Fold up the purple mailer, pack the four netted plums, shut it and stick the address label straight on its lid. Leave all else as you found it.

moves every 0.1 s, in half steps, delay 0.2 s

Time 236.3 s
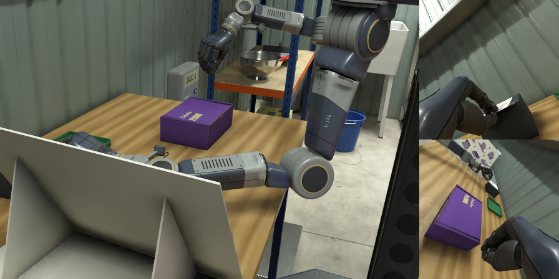C523 R506586605479597489444479420000t514542624i521551626m504550625r488551622l473553609e604555639 L426604461420552530553585493000t515463624i523451625m506447625r490460560l479460554e555602456

L490468502
L490464502
L490456502r499499499l500499499
L494448502
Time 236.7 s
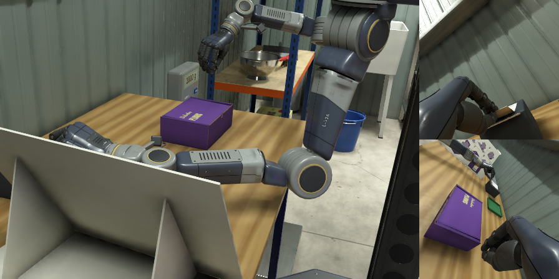C523 R506586605479597489444479420000t514542624i521551626m504550625r488551622l473553609e604555639 L424599461421553530553584493000t515461624i523452625m506449624r491459557l479459552e554601454

L500440500e493490471
L511432496r500499499
L524430490
L523452493
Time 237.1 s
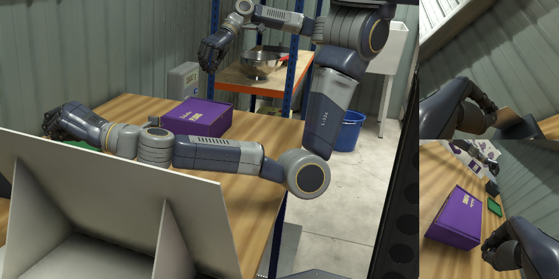C523 R506586605479597489444479420000t514542624i521551626m504550625r488551622l473553609e604555639 L423587462421553530553584493000t515461624i523452625m506449624r490458557l478458551e552599450

hold
hold
hold
L502498499
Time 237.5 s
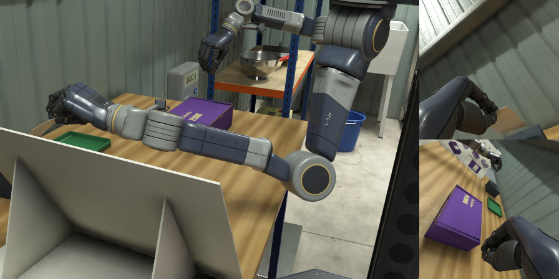C523 R506586604479597489444479420000t514542624i521551626m504550625r488551622l473553609e604555639 L426579461421553530553584493000t515461624i523452625m506449624r490458556l478458551e553599446

Le496502510
Le493506526
Le491508536
Le489508537
